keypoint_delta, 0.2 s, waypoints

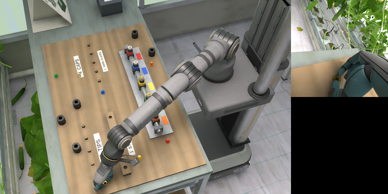R -144 1127 403, 0 100 0, -67 0 -74, 6, tips 14 24 91, 15 51 92, 5 36 62. Base. Camera 1135, 0 82 57, 100 0 0

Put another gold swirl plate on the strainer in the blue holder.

R501488508497500496505500504t501504498i501496498m500500496 B500500500
